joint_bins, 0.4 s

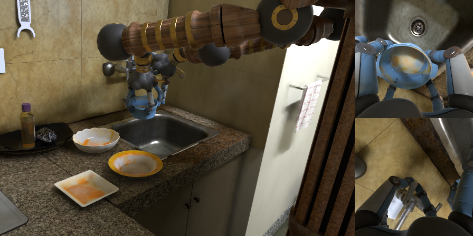R joints -58 75 100 102 157 59 19, 878 -137 211, 78 12 -62, -12 99 3, 6, tips 0 -13 179, 153 0 151, 0 13 179, -140 0 161. L joints 25 75 -96 84 75 -73 46, 754 6 112, 9 -15 -99, -96 25 -12, 113, tips 0 50 178, 82 0 179, 0 -82 178, -51 -2 179. Torso joints 457. Camera -208 979 580, 57 -74 -35, -76 -64 10

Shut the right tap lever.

126 137 136 128 128 121 144 0 128 129 128 128 128 128 128 128 128 128 128 128 128 128 128 128 128 128 128 128 128 128 128 128 128 128 128 128 128 128 128 128 128
